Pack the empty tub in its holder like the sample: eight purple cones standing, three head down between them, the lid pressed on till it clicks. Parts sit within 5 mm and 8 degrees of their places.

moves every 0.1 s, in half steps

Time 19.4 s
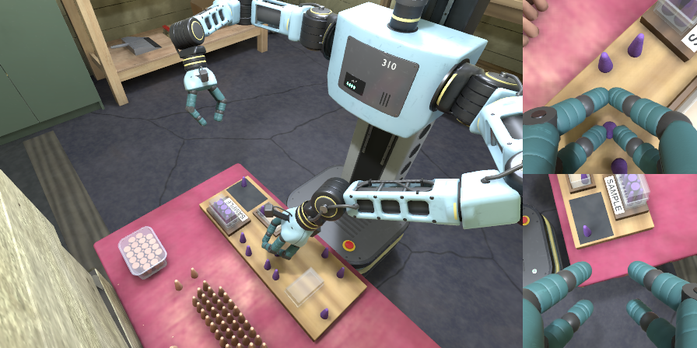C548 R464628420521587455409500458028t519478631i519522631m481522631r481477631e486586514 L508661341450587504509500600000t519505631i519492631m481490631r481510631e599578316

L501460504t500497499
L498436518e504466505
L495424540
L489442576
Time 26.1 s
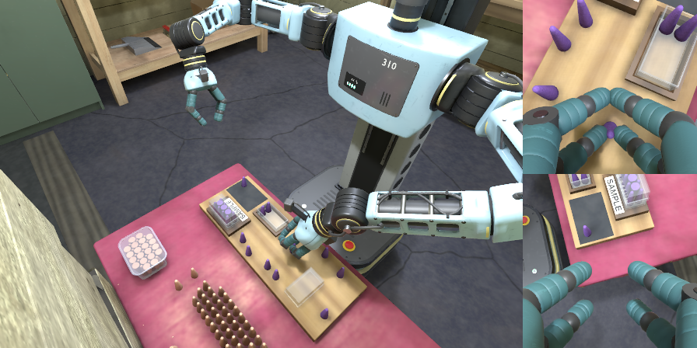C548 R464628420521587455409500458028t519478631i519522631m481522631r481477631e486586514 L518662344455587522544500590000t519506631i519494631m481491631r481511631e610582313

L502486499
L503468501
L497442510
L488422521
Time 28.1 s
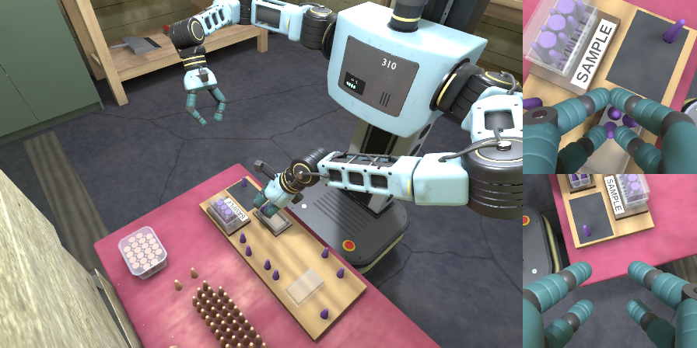C548 R464628420521587455409500458028t519478631i519522631m481522631r481477631e486586514 L502659369456587522544500590000t519506631i519493631m481491631r481511631e586578321

L499520498
hold
hold
L502500499
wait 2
Lt500501499i500500499m500502498r500497498
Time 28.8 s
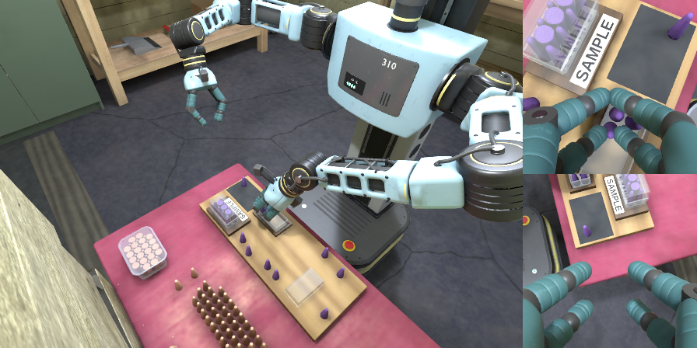C548 R464628420521587455409500458028t519478631i519522631m481522631r481477631e486586514 L502661369455587522544500590000t519506631i519493631m481491631r481511631e585580321

Lt500507500i500494500m500497499r500502499
Lt500510501i500490501m500493500r500506500
Lt500509501i500491501m500493500r500506500
hold
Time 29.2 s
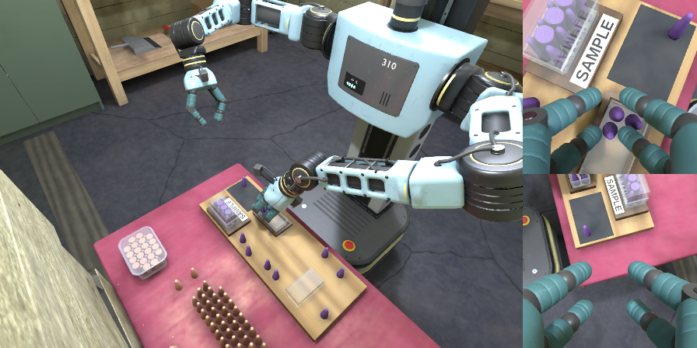C548 R464628420521587455409500458028t519478631i519522631m481522631r481477631e486586514 L502661369455587522544500590016t519516631i519485631m481484631r481516631e585580321

hold
hold
hold
hold
L502496499
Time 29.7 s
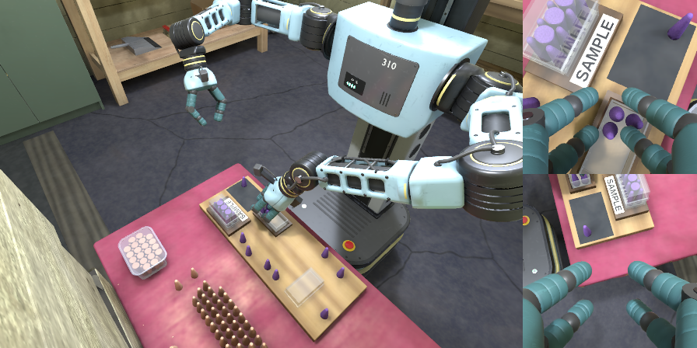C548 R464628420521587455409500458028t519478631i519522631m481522631r481477631e486586514 L502661369455587522544500590018t519517631i519483631m481483631r481517631e585580321

L502490499
L503480501
L503464501500498500500
L501452497500496500500
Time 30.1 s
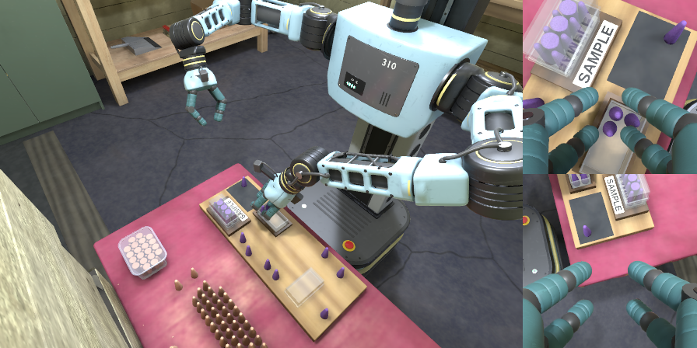C548 R464628420521587455409500458028t519478631i519522631m481522631r481477631e486586514 L502657369455587522544500590018t519517631i519483631m481483631r481517631e586578321

L493448479500488500500e509472501
L483452459500480500500
L472470432500474500500
L462488410500468500500
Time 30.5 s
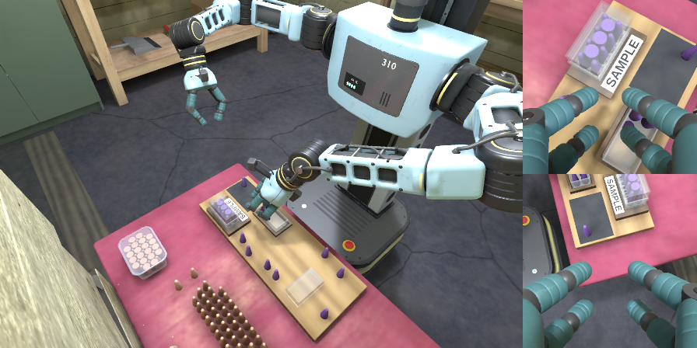C548 R464628420521587455409500458028t519478631i519522631m481522631r481477631e486586514 L498650360453587516532500595018t519517631i519483631m481483631r481517631e588574320

L458502398500466500500
L458508398498466501500e491508503
L468518420499472503500
L478530444499478503500
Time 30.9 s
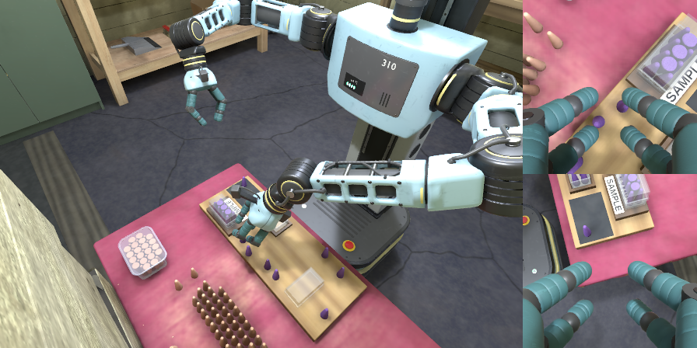C548 R464628420521587455409500458028t519478631i519522631m481522631r481477631e486586514 L490652344451587507514499599018t519517631i519483631m481483631r481517631e587576320

L489544470498486501500
L497552486498492501500
L501546497
L503534501
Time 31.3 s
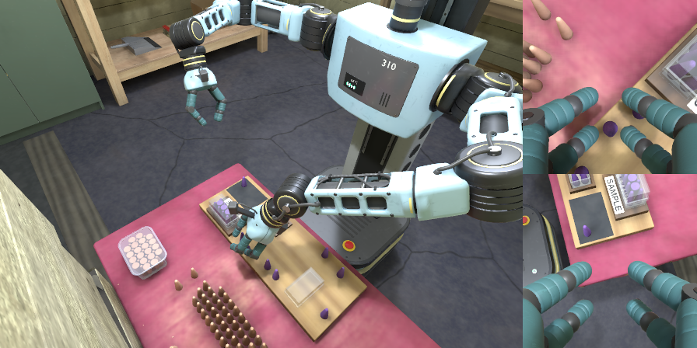C548 R464628420521587455409500458028t519478631i519522631m481522631r481477631e486586514 L489660341450587504509500600018t519517631i519483631m481483631r481517631e584580321

L503518501
hold
hold
hold
Lt500495500i500505500m500505500r500496500
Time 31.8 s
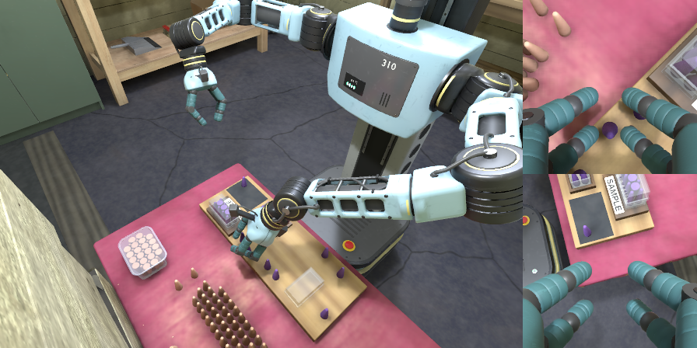C548 R464628420521587455409500458028t519478631i519522631m481522631r481477631e486586514 L489662341450587504509500600018t519517631i519483631m481483631r481517631e584581321

hold
Lt500495500i500505500r500496500
Lt500495500i500506500m500505500r500496500
Lt500495500i500505500m500505500r500496500
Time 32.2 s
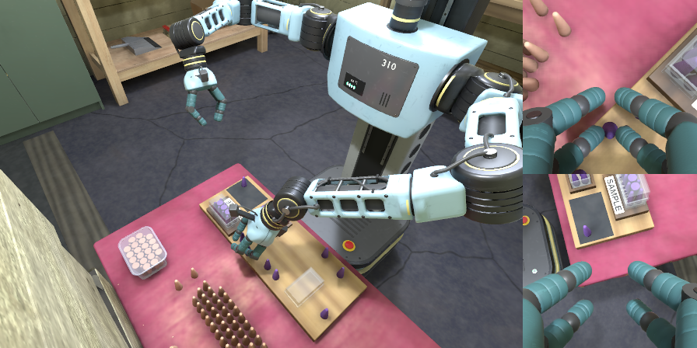C548 R464628420521587455409500458028t519478631i519522631m481522631r481477631e486586514 L489662341450587504509500600007t519511631i519489631m481488631r481513631e584581321

Lt500495500i500505500m500505500r500496500
Lt500495500i500506500m500505500r500496500
Lt500498499i500504498m500504498r500496499
L502498499t500496497i500508496m500509496r500492496
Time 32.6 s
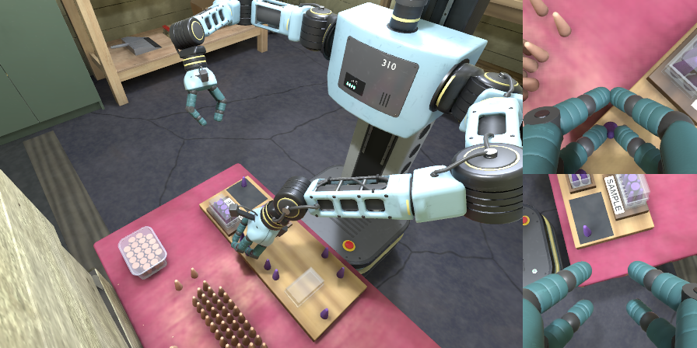C548 R464628420521587455409500458028t519478631i519522631m481522631r481477631e486586514 L489662341450587504509500600000t519507632i519493632m481491632r481511631e584581321

Li500506496m500507496r500493496
Lt500499499i500503498m500504498r500496498
hold
L503494501
L503480501
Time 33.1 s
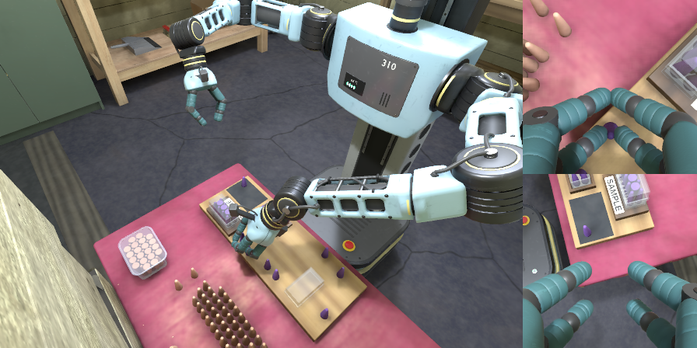C548 R464628420521587455409500458028t519478631i519522631m481522631r481477631e486586514 L489662341450587504509500600000t519507630i519494630m481491631r481511631e584581321

L503460503e506476500
L512436517
L522424537
L537444570
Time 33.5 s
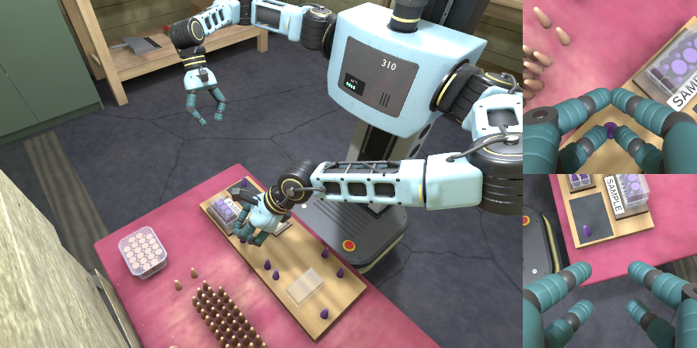C548 R464628420521587455409500458028t519478631i519522631m481522631r481477631e486586514 L492650345450586504509500600000t519507630i519494630m481491631r481511631e587576321

L550474595
L560498610e494476508
L560504610e487480511
L550504593e484488510
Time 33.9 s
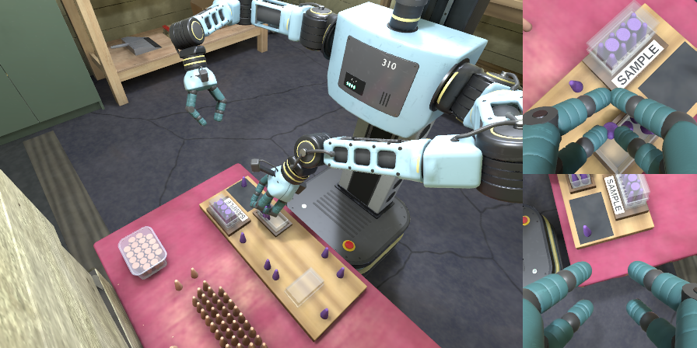C548 R464628420521587455409500458028t519478631i519522631m481522631r481477631e486586514 L500649362450586504509501600000t519507630i519494630m481491631r481511631e587570322

L537504568e487496507
L522502537
hold
hold
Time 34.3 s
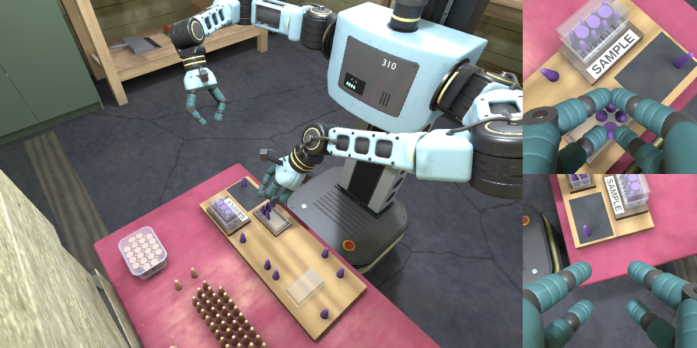C548 R464628420521587455409500458028t519478631i519522631m481522631r481477631e486586514 L505650370450587504509501600000t519507630i519494630m481491631r481511631e585570323

hold
hold
L500506500
L500514500
L500526500
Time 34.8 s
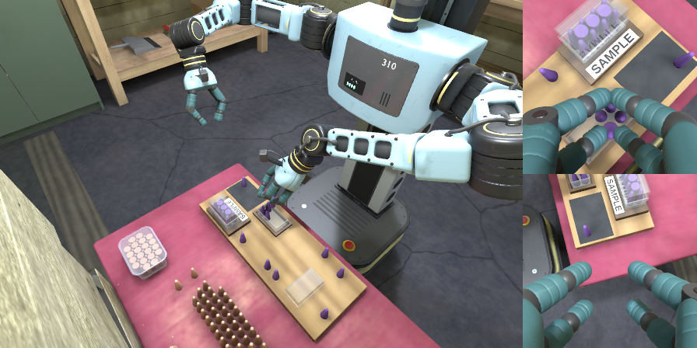C548 R464628420521587455409500458028t519478631i519522631m481522631r481477631e486586514 L505651370450587504509500600000t519507630i519494630m481491631r481511631e585571323

L499536498
L500540500
L503542501e495546493
L505534502e501542491
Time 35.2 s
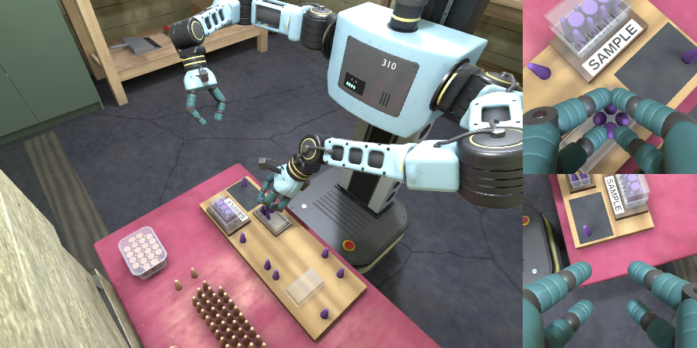C548 R464628420521587455409500458028t519478631i519522631m481522631r481477631e486586514 L504658371450587504509500600000t519507630i519494630m481491631r481511631e583576323

L506524500
L504514501
hold
hold
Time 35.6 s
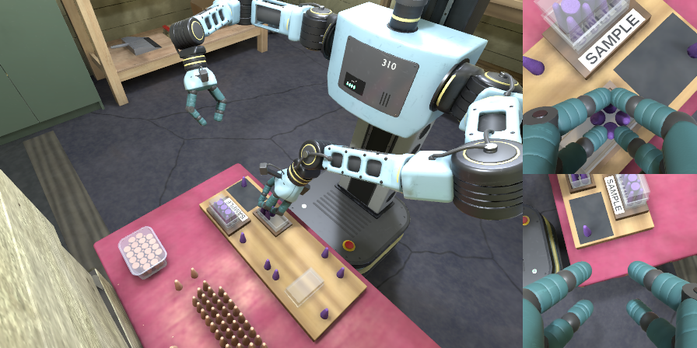C548 R464628420521587455409500458028t519478631i519522631m481522631r481477631e486586514 L505661371450587504509500600000t519507630i519494630m481491631r481511631e583580322

hold
L502498499i500502499
Lt500501500i500499500m500501499r500499499
Lt500506501i500494501m500496500r500503500
Lt500509500i500490500m500493500r500506500
Lt500508500i500491500m500493500
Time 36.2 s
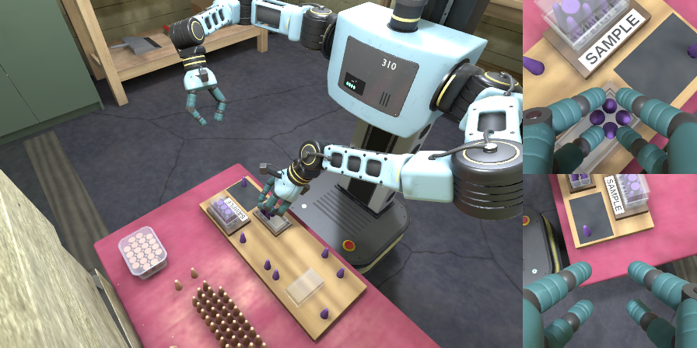C548 R464628420521587455409500458028t519478631i519522631m481522631r481477631e486586514 L505661371450587504509500600007t519512631i519489631m481488631r481513631e583580322

Lt500505500i500494500
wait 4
L502498499
L502490499
L502478499
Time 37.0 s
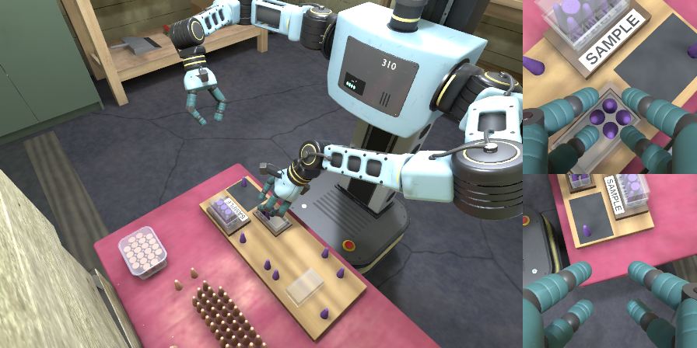C548 R464628420521587455409500458028t519478631i519522631m481522631r481477631e486586514 L505661371450587504509500600018t519517631i519483631m481483631r481517631e583580322

L503460501500502500500
L501446496500504500500
L500446470500512500500
L496456436500520500500e549472483
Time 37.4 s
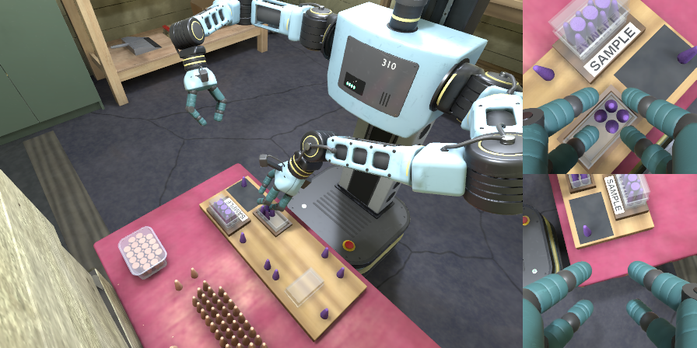C548 R464628420521587455409500458028t519478631i519522631m481522631r481477631e486586514 L505654370450587505510500599018t519517631i519483631m481483631r481517631e586575321

L493474403500528500500e557484480
L490490383500530500500
L491500372500532500500
L491506372500532500500
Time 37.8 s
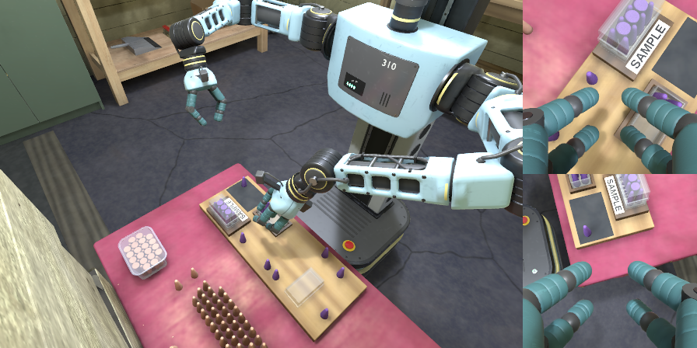C548 R464628420521587455409500458028t519478631i519522631m481522631r481477631e486586514 L503650353452587513526500596018t519517631i519483631m481483631r481517631e596575317

L494516392501528502500
L497528418501524502500
L498542452
L501552478498508501500
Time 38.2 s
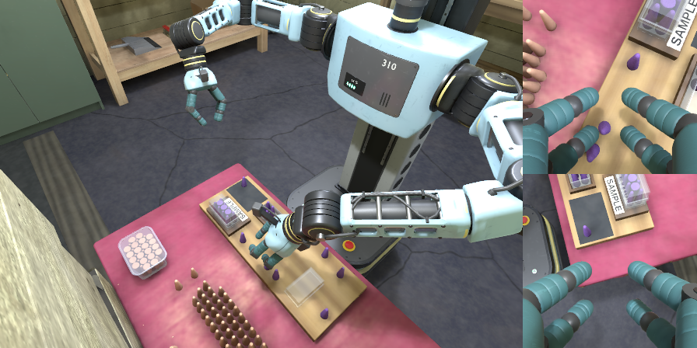C548 R464628420521587455409500458028t519478631i519522631m481522631r481477631e486586514 L502654334455586522543499590018t519517631i519483631m481483631r481517631e599583315

L502550495
L502538499
hold
L503508501
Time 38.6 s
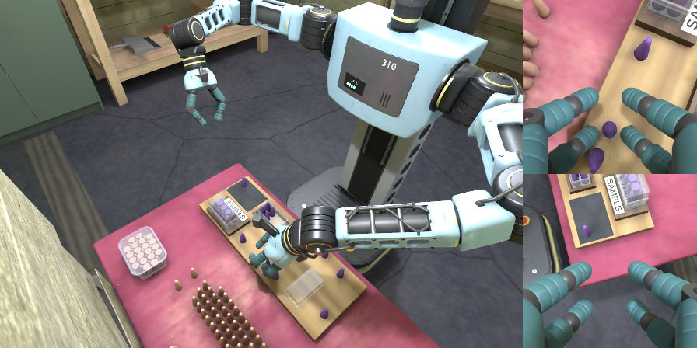C548 R464628420521587455409500458028t519478631i519522631m481522631r481477631e486586514 L502662333455587522544500590018t519517631i519483631m481483631r481517631e598587315

hold
hold
hold
Lt500496500i500504500m500504500r500496500
hold
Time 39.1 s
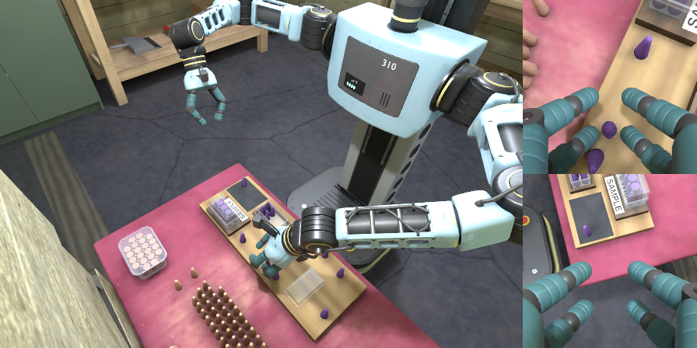C548 R464628420521587455409500458028t519478631i519522631m481522631r481477631e486586514 L502662333455587522544500590016t519516631i519484631m481483631r481517631e598587315

L502498499t500495500i500504500m500504500r500496500
Lt500495500i500504500m500504500r500496500
Lt500495500i500504500m500504500r500496500
Lt500495500i500504500m500504500r500496500
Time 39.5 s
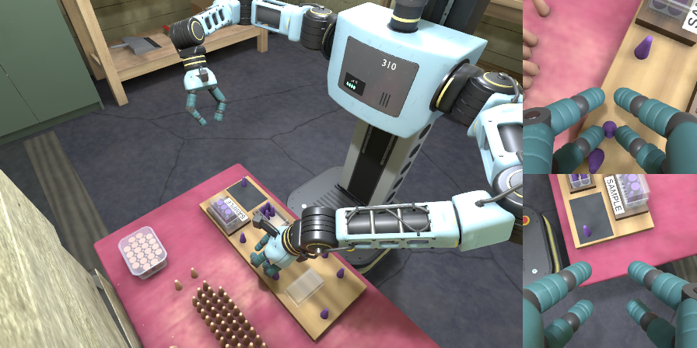C548 R464628420521587455409500458028t519478631i519522631m481522631r481477631e486586514 L502662333455587522544500590005t519510631i519489631m481488631r481512631e598587315

Lt500495500i500504500m500504500r500496500
Lt500496500i500504500m500499500r500501500
Lt500497500i500504500m500499500r500501500
Lt500499499i500501499m500503499r500497499
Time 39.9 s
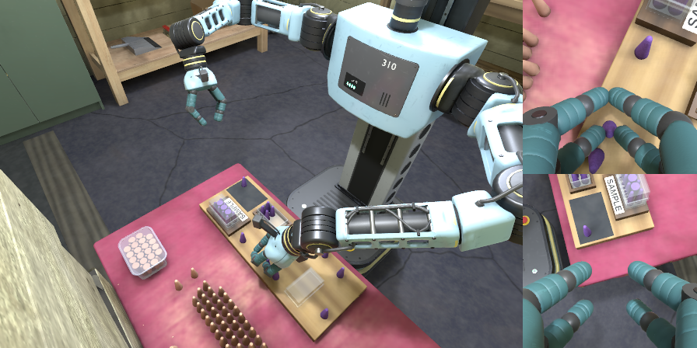C548 R464628420521587455409500458028t519478631i519522631m481522631r481477631e486586514 L502662333455587522544500590000t519506631i519492631m481489631r481511631e598587315

Lt500497498i500504498m500507498r500493498
hold
L501488502e496490501
L501470502i500504498
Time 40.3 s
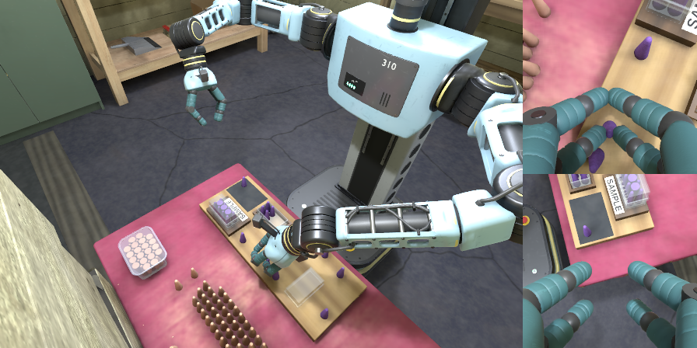C548 R464628420521587455409500458028t519478631i519522631m481522631r481477631e486586514 L502661333455587522544500590000t519505630i519492631m481490631r481510631e598586315

L501448510
L505426526
L509430556
L513456591e496460506
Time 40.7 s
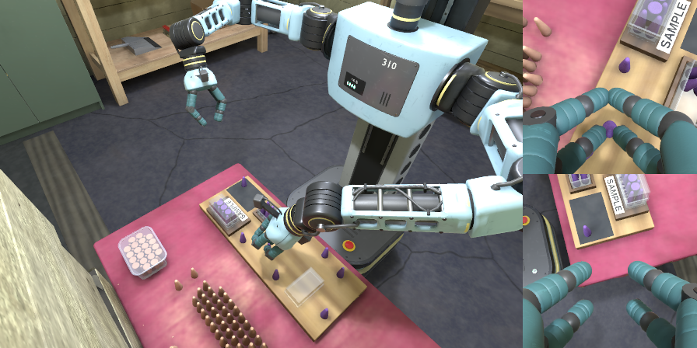C548 R464628420521587455409500458028t519478631i519522631m481522631r481477631e486586514 L502651338455587522544500590000t519505630i519492630m481490631r481510631e600581315

L513486616
L515502628
L515504615
L514504588
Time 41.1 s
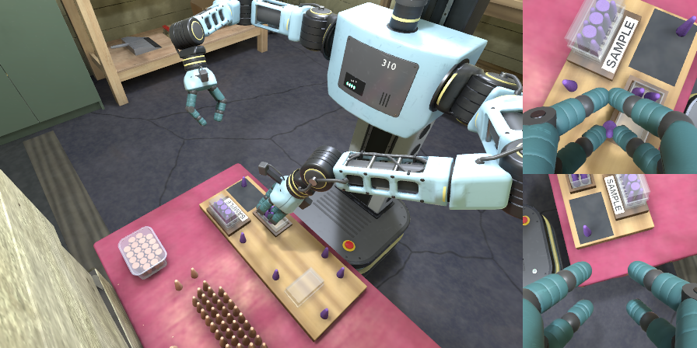C548 R464628420521587455409500458028t519478631i519522631m481522631r481477631e486586514 L505649361455587521544501590000t519505630i519492630m481490631r481510631e595575317

L509502556
L506500528t500498499
hold
hold
hold
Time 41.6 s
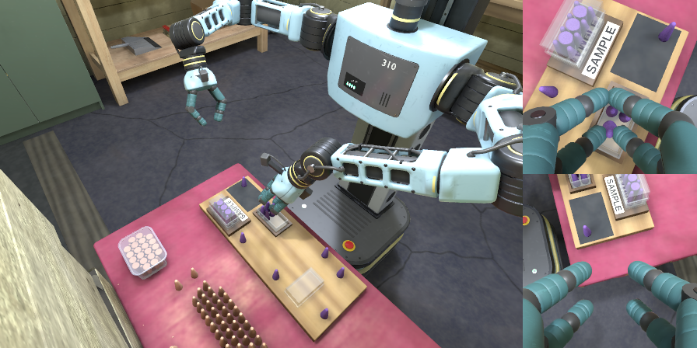C548 R464628420521587455409500458028t519478631i519522631m481522631r481477631e486586514 L506650366455587522544500590000t519505630i519492630m481490631r481510631e592574318

L502506499
L502514499
L502526499e492508501
L502536499i500503499e488512502
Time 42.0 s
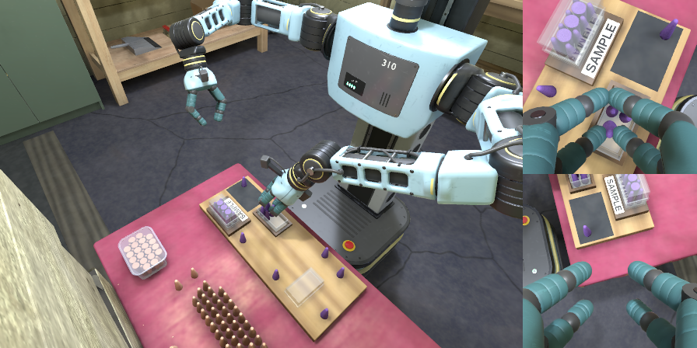C548 R464628420521587455409500458028t519478631i519522631m481522631r481477631e486586514 L506652366455587522544500590000t519505630i519492630m481490631r481510631e592575318

L502542499e486516503
L501544497t500498499
L499534496
L501524497
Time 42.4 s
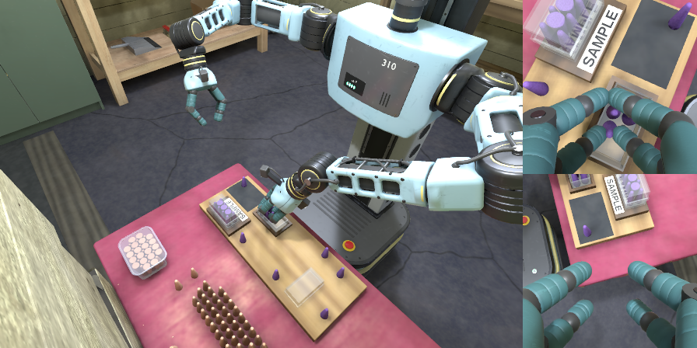C548 R464628420521587455409500458028t519478631i519522631m481522631r481477631e486586514 L505659365455587522544500590000t519505630i519492631m481490631r481510631e590578319

L501512497
hold
hold
hold
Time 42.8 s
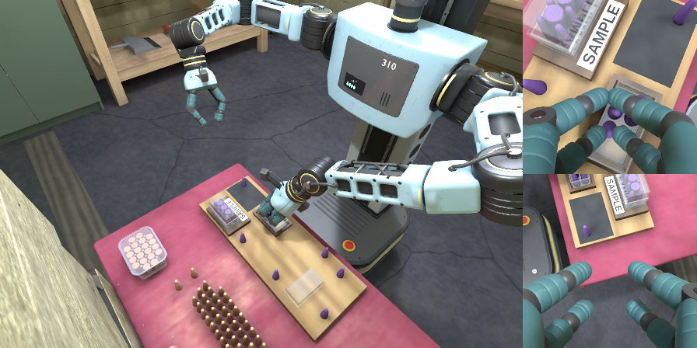C548 R464628420521587455409500458028t519478631i519522631m481522631r481477631e486586514 L505661365455587522544500590000t519505630i519492631m481490631r481510631e589579319

hold
Lt500501500i500501499m500504498r500496498
Lt500506500i500496500m500499499r500501499
Lt500511501i500491501m500494500r500506500
Lt500511501i500491501m500493500r500507500
hold
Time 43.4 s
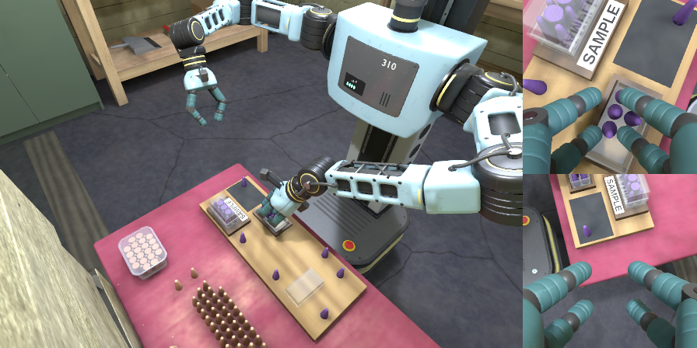C548 R464628420521587455409500458028t519478631i519522631m481522631r481477631e486586514 L505661365455587522544500590016t519516631i519485631m481485631r481515631e589579319

Lt500502500
Lm500499500
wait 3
L501492502
L501482502
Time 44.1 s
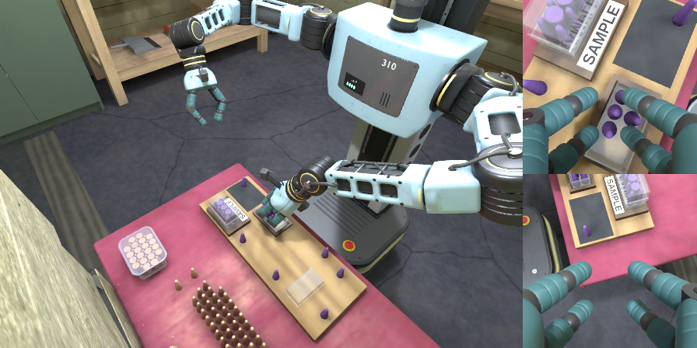C548 R464628420521587455409500458028t519478631i519522631m481522631r481477631e486586514 L505660365455587522544500590019t519517631i519483631m481483631r481517631e589579319

L503466501
L502450499500498500500
L488444519500490500500e489468510
L470450549500482500500e456468526
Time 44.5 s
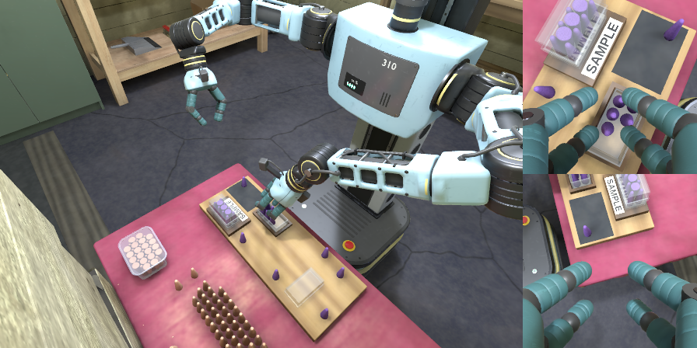C548 R464628420521587455409500458028t519478631i519522631m481522631r481477631e486586514 L505653366455587521542500591019t519517631i519483631m481483631r481517631e590576319

L452470581500476500500e422474544
L440488600500472500500e400490561
L433498611501470502500e391500577
L432502613501468502500e395508586
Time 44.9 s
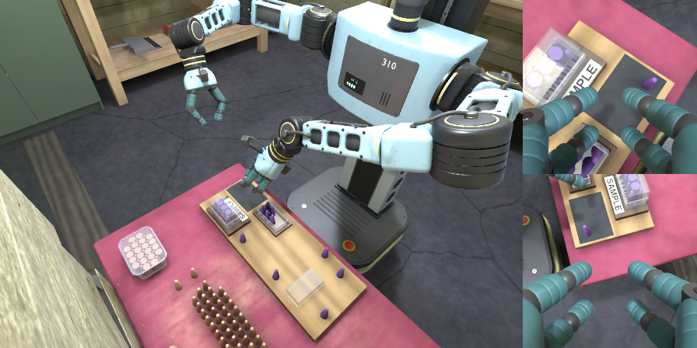C548 R464628420521587455409500458028t519478631i519522631m481522631r481477631e486586514 L493650384452587512525500597019t519517631i519483631m481483631r481517631e575572329

L441510603501470502500e407520586
L451520585501474502500e424524580
L469538556499482503500
L487552528
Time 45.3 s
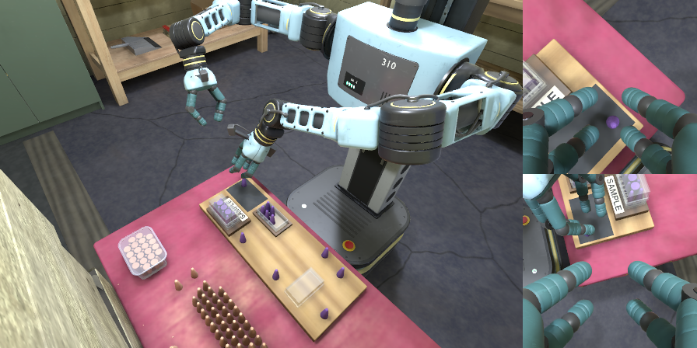C548 R464628420521587455409500458028t519478631i519522631m481522631r481477631e486586513 L485655398451587505510500599019t519517631i519483631m481483631r481517631e560576343

L497552510501496502500
L502542499
L502526499
hold
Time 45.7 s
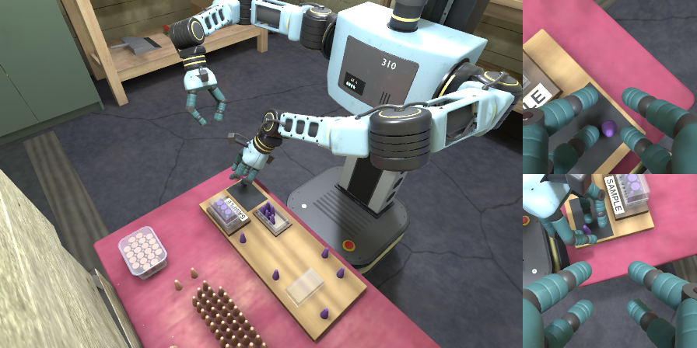C548 R464628420521587455409500458028t519478631i519522631m481522631r481477631e486586513 L484661399451587505509500600019t519517631i519483631m481483631r481517631e558581345

hold
hold
Lt500497500i500503500m500502500r500498500
L501498497t500495500i500506500m500505500r500495500
Lt500495500m500505500
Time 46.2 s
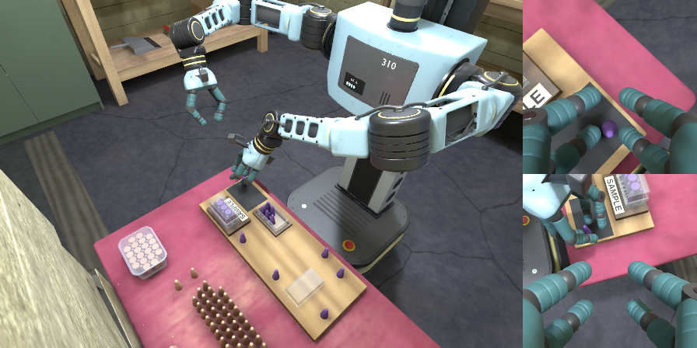C548 R464628420521587455409500458028t519478631i519522631m481522631r481477631e486586514 L484662398451587505509500600012t519514631i519486631m481485631r481515631e558581345

Lt500495500i500506500m500505500r500495500
Lt500495500i500506500m500505500r500495500
L502496499t500495500i500506500m500505500r500495500
L503482501t500494500i500506500m500505500r500495500
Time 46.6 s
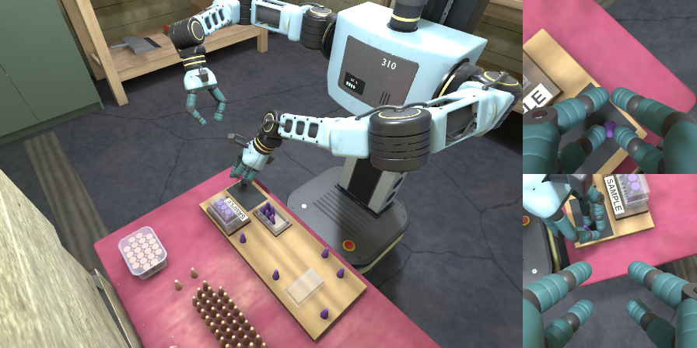C548 R464628420521587455409500458028t519478631i519522631m481522631r481477631e486586514 L484662398451587505509500600000t519508631i519492632m481489632r481511632e558581345

L502462499t500498499i500503498m500504498r500497498e504476499
L509436490t500496497i500507496m500508496r500492496e513462489
L519422476t500499498i500504497m500505497r500495497e529450473
L540440450e547458452
